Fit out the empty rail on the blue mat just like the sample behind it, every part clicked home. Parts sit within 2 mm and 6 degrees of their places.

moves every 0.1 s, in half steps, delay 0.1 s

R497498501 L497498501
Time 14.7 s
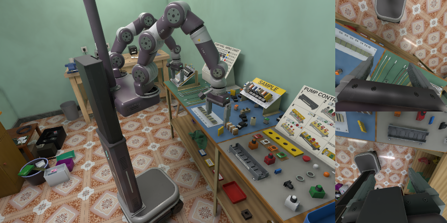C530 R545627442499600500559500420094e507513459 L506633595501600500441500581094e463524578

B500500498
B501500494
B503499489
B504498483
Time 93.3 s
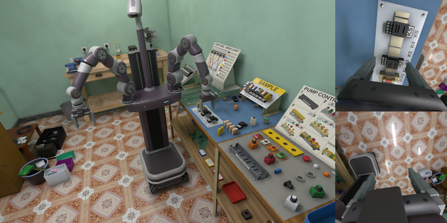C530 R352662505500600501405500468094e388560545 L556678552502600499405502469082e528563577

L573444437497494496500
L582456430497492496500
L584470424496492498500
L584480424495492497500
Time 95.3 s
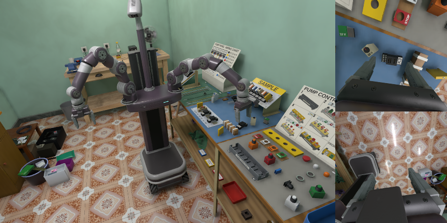C530 R352662505500600501405500468094e388560545 L604677508509599492411504454082e552591555

L493548501505498507500
L495550502504498505500
L496542503
L498528504
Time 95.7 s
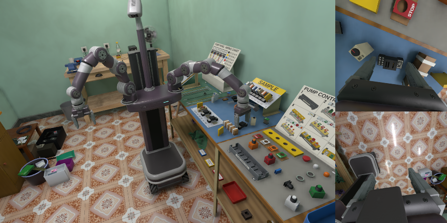C530 R352662505500600501405500468094e388560545 L603688508504600496412502453082e555599552

L499516502500500500500
L499508502
L499504502
hold
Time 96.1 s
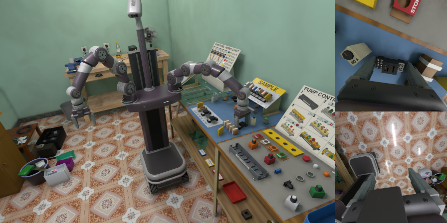C530 R352662505500600501405500468094e388560545 L603690508504600496412502453082e555601551

hold
L500498500500500500460
L500498500500500500460
L499498502500500500460
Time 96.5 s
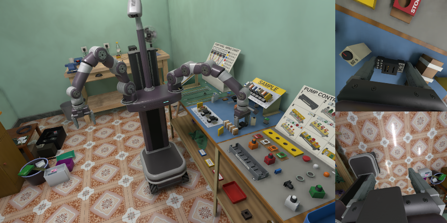C530 R352662505500600501405500468094e388560545 L603691508504600497412502453071e555601551

L499498502499500502490
L501498503499500502490
L501498503500500500490
hold
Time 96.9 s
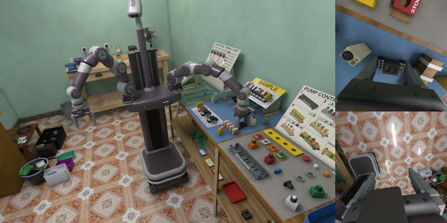C530 R352662505500600501405500468094e388560545 L603691508503600496412501453071e556601551

hold
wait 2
L496480503
L493460505498500499500
L480438517498502499500
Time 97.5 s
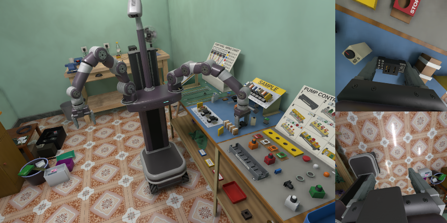C530 R352662505500600501405500468094e388560545 L603688509504600496412502453071e555600552

L464426531502504501500
L441426548502506501500
L425434562501508503500
L413450572503510504500
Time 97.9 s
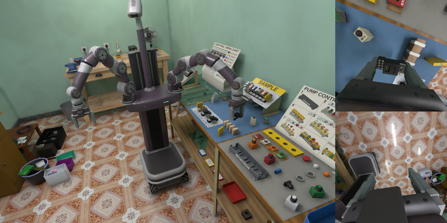C530 R352662505500600501405500468094e388560545 L593674516505600495410502456071e548584557

L409464576503510504500
L406480577503510504500
L403492578503510504500
L406508577502512501500
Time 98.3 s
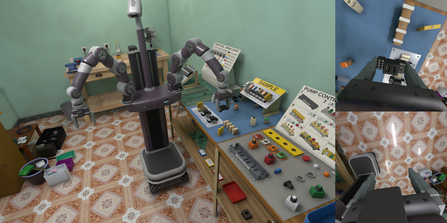C530 R352662505500600501405500468094e388560545 L574668532504600496407502462071e535568569

L412522574502510501500
L428538560503508504500
Re500502500 L449550541e502502496
L475556523
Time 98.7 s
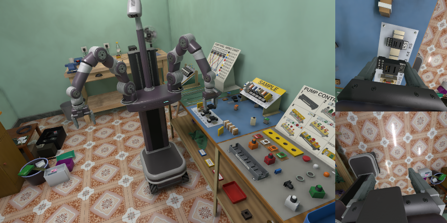C530 R352662505500600501405500468094e388560545 L557674545503600496405502469071e526562577

L490552511500502500500
L498538504
L499524502
L499514502
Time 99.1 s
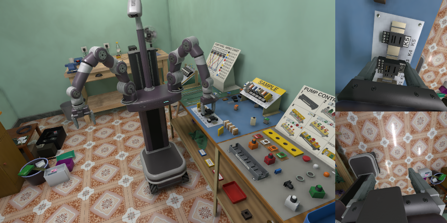C530 R352662505500600501405500468094e388561545 L555684547503600497405502470071e530566573

L499508502
hold
L502500501
L502500501
hold
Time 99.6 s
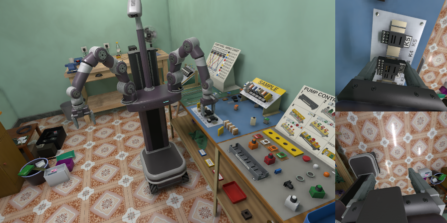C530 R352662505500600501405500468094e388561545 L555686547503600496405502470071e531567571

hold
L499502502
L499506502
L499508502
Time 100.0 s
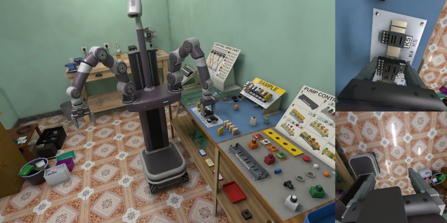C530 R352662505500600501405500468094e388561545 L555687547503600497405502470071e531567571

L499510502
L499510502
L501512503
L502512501
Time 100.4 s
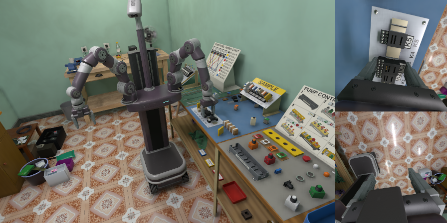C530 R352662505500600501405500468094e388561545 L555689547503600497405502470071e533569570

L500512500
L500514500
L499518502
L499520502
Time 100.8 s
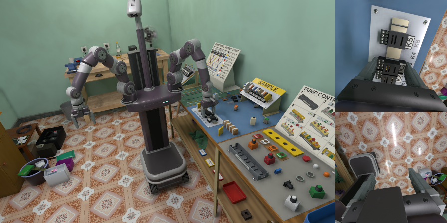C530 R351662505500600501405500468094e388560545 L555690547504600496405502470071e533570569

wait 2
L499512502
L499504502
L499500502
L499496502
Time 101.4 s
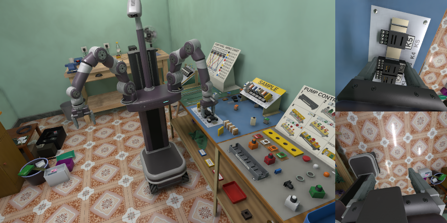C530 R352662505500600501405500468094e388561545 L555690547504600496405502470071e533570569

hold
hold
L499496502501500503512
hold
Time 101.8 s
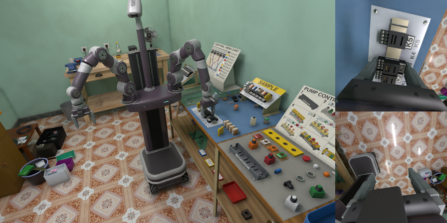C530 R352662505500600501405500468094e388561545 L555690547504600496405502470074e533570570

hold
L499500502500500500500
L501490503
L501470503500502500500
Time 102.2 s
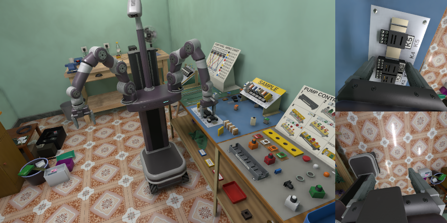C530 R352662505500600501405500468094e388560545 L555689547503600496405502469083e533569570

L511450510500512500500
L527434523501528498500
L546430537501546498500
L562436550502562496500
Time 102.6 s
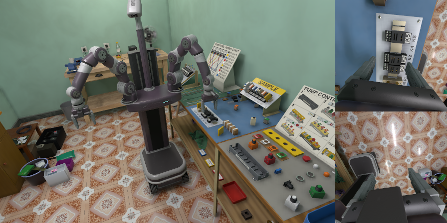C530 R352662505500600501405500468094e388561545 L559678550504600496401503484083e529564576

L573448558503572495503
L576460562503578495500
L577470565503580495500
L579476566504582493500
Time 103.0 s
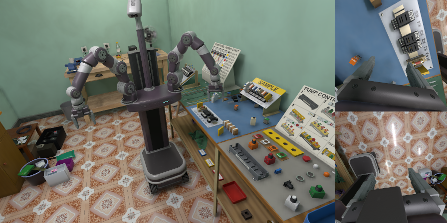C530 R352662505500600501405500468094e388561545 L574667563505600494407506537086e529559586

L580480566505582491500
L580486566506582492500
L580490566506582492500
L580492566506582492500
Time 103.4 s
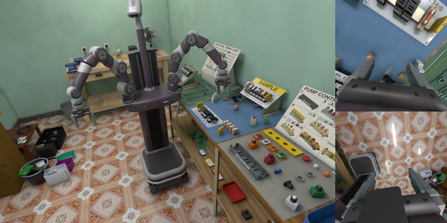C530 R352662505500600501405500468094e388561545 L591663576507600494445509583086e536561592

L580496566506582492500
L580500566505582491500
L580506566505582491500
L580508566507582490500
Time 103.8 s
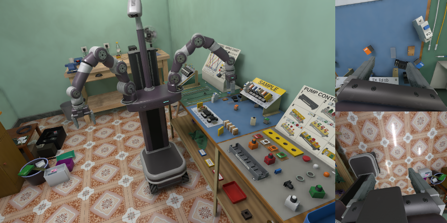C530 R352662505500600501405500468094e388561545 L610663592508599492511507599086e548567599

L579514566508582488500
L580518564508580488500
L578526563507580490500
L577534565507578490500
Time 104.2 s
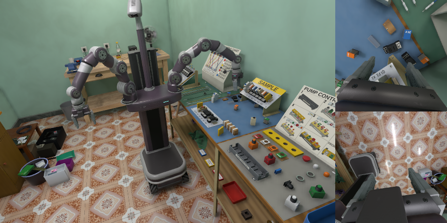C530 R352662505500600501405500468094e388561545 L625666603510599492560500580086e557575604

L569544558507570490500
L555550546507556490500
L536548530506538492500
L520540517503520495500
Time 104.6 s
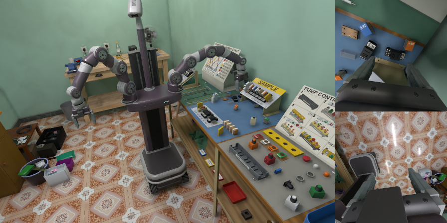C530 R352662505500600501405500468094e388561545 L638675614512599492589493544086e568589610

L507528508502508496500
L501516503
L500506500
L500502500500500500500
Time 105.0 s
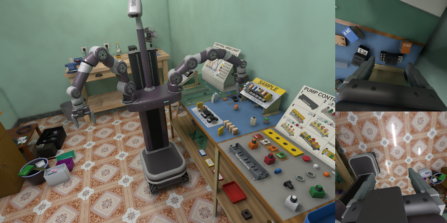C530 R352662505500600501405500468094e388561545 L640680616513599492592491538086e571595611

hold
hold
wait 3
L496498498
hold
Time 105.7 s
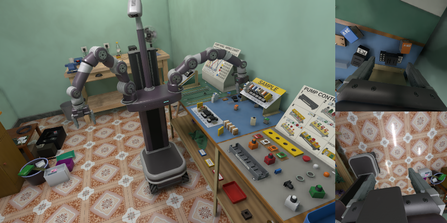C530 R352662505500600501405500468094e388561545 L640681616513599492592491538086e571595611

hold
hold
L499512502501500503500
L500526504503500504500
L501532503503500504500
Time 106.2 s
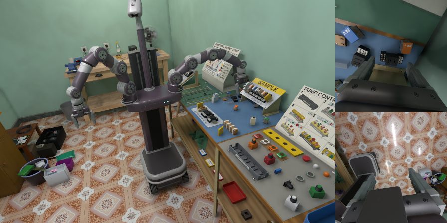C530 R352662505500600501405500468094e388561545 L640682616512599492592492538086e572596611

L500530500501500503500
L500522500
L499514502499500502500
L499506502
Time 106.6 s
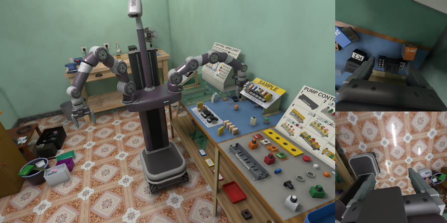C530 R352662505500600501405500468094e388561545 L640688616509599493592494538086e574601611

L498504499
hold
L498500499
L499498502501500498460
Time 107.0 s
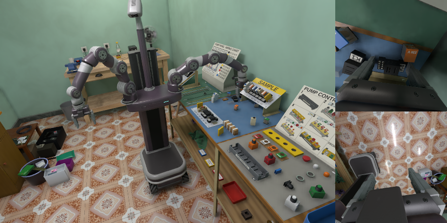C530 R352662505500600501405500468094e388561545 L640690616509599493592495538086e574602611

L499498502500500500460
L498498499500500500460
L498500499500500500490
L498500499500500500490
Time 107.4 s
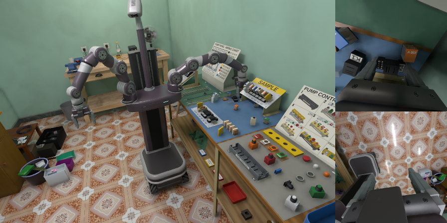C530 R352662505500600501405500468094e388561545 L640690616509599493592495538071e574602611

L500500500500500500490
hold
hold
L495484497501498498500
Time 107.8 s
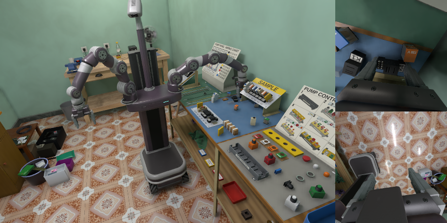C530 R352662505500600501405500468094e388561545 L640690616508599493592495538071e574603611

L486464493501496498500
L464446482500488500500
L442438468498478504500
L422440455499466506500
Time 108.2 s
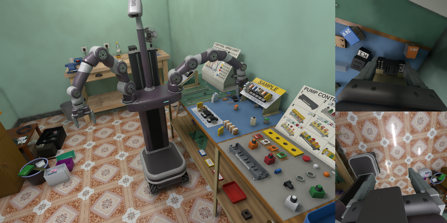C530 R352662505500600501405500468094e388561545 L637684614510599494590494542071e571594610

L408446448498458508500
L403454443498454508500
L402460440498450508500
L403464439498446508500
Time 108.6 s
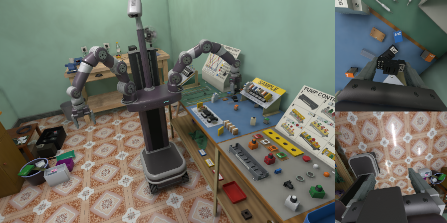C530 R352662505500600501405500468094e388560545 L616672602508600495571497570071e554573602

L405466435498440508500
L411470433498434508500
L415474433498430508500
L422478433500426509500
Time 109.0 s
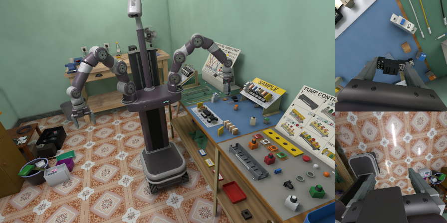C530 R352662505500600501405500468094e388560545 L599666590506600497539500592071e543565597

L429480432501420507500
L438484432501416507500
L446488434501414507500
L454492436502412505500
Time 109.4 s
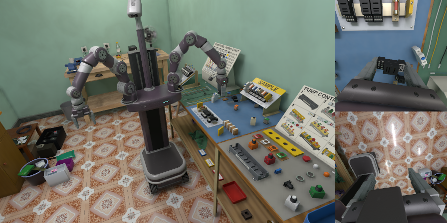C530 R352662505500600501405500468094e388560545 L584662575503600500481500598071e532560591

L462494435503412504500
L463500436503410504500
L465506437504410502500
L462512435506410501500
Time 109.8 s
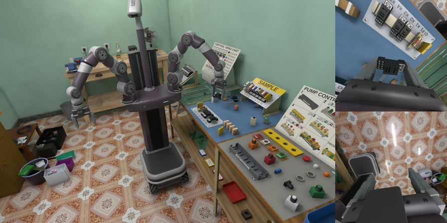C530 R352662505500600501405500468094e388560545 L575661562499600503425497566071e529559585

L459518436506412501500
L454528436504414500500
L452538437505418498500
L455552447505434498500
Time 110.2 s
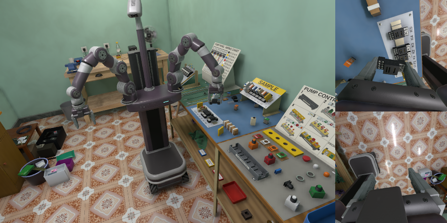C530 R352662505500600501405500468094e388560545 L566665548496600506400495507071e529562577

L462562460504452500500
L478562477502472501500
L490554493
L498538499
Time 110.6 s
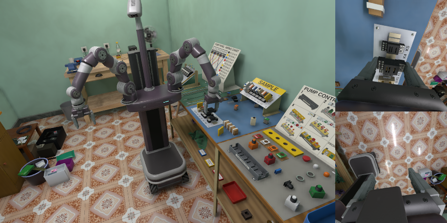C530 R352662505500600501405500468094e388560545 L558678539493599508405496470071e531568568

L502524501498498499500
L501514503
L499508502
hold
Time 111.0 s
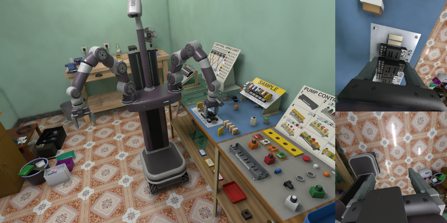C530 R352662505500600501405500468094e388561545 L558684539493600507405496469071e534572565

L502500501
L502500501
hold
hold
L499498502
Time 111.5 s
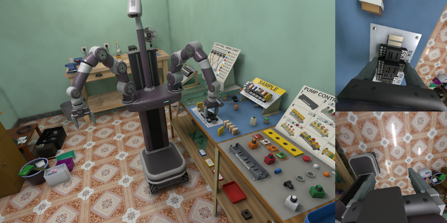C530 R352662505500600501405500468094e388561545 L558685539493600507405496469071e534572565

hold
hold
L501498503
L503498504
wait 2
L499500502
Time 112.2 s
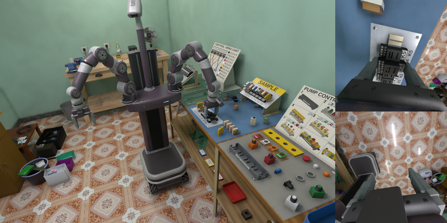C530 R352662505500600501405500468094e388561545 L558685539493600507405496469071e534572565

hold
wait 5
L501502503
L501504503
L500508500
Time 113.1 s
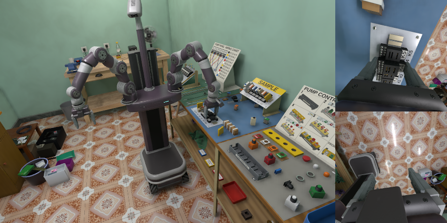C530 R352662505500600501405500468094e388561545 L558685539493600507405496469071e534572565

L500510500
L499510502
L498510504
L499512502
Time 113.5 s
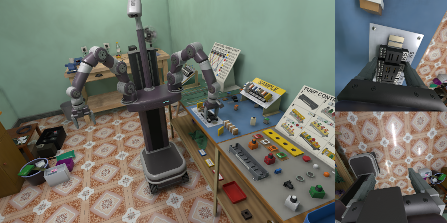C530 R352662505500600501405500468094e388561545 L558687539493600507405496469071e535574564

L502512501
L502512501
L501518503
hold
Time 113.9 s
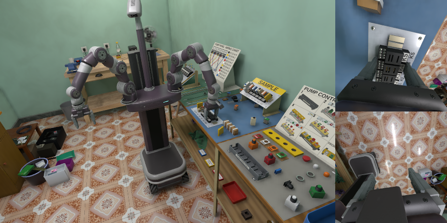C530 R351662505500600501405500468094e388560545 L558689539493600507405496469071e536575563

hold
hold
L499510502
L499504502
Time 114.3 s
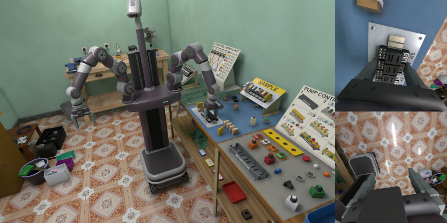C530 R351662505500600501405500468094e388561545 L558689539494600507405497469071e536575563

L499500502
L499496502
hold
hold
L499496502499500502513
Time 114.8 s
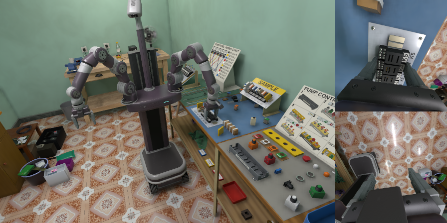C530 R352662505500600501405500468094e388561545 L558689539494600507405497469071e535574563

hold
hold
hold
L501490503
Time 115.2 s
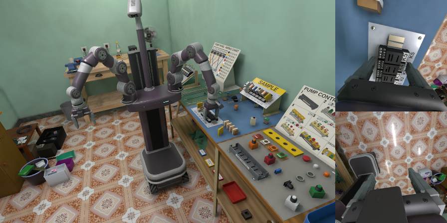C530 R352662505500600501405500468094e388560545 L558688539494600507405496469084e535574563

L501474503
L507456513499504502500
L518442530499508502500
L532438551498514499500
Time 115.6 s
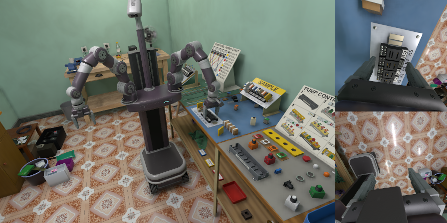C530 R352662505500600501405500468094e388561545 L559682541493600506405495471084e533569569

L546444571498520499500
L557454586497522501460
L560462592497524501460
L561472595496526498472
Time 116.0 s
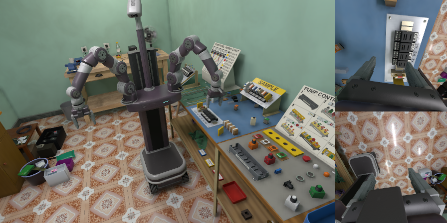C530 R352662505500600501405500468094e388561545 L569670556494600504401495485051e533563581

L562478598499526497500
L564484598499526497500
L565490597499528497500
L564494598499528497500
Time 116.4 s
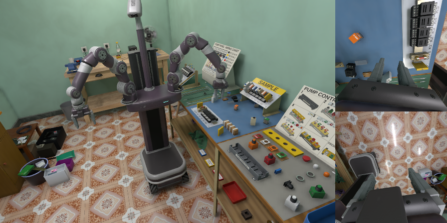C530 R352662505500600501405500468094e388561545 L581666574496600503400496502038e536562589

L564498598499526497500
L564502598499526497500
L564508598499526497500
L563516596497526496500
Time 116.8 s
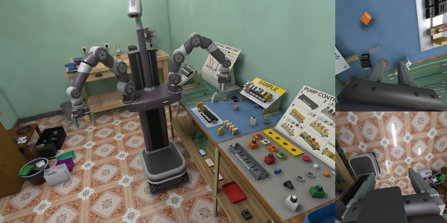C530 R352662505500600501405500468094e388561545 L595666594498600501402498521038e543565598

L562524593498526495500
L552530581500522496500
L539536563501518498500
L527536543501512498500
